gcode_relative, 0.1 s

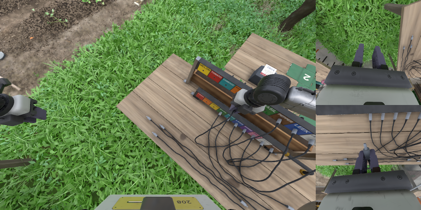R 389 -353 256, 1 0 -100, -53 -84 0, 12. L 330 450 333, 0 0 -100, 34 -94 0, 25. Base. Head 0 69. Camera 216 0 741, 36 0 -93, 0 -100 0

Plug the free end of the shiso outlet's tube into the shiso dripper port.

T1 G91 G1 X-1.5 Y-19.9 Z-7.1 A0.1 B-0.3 C-2.4 S0.2
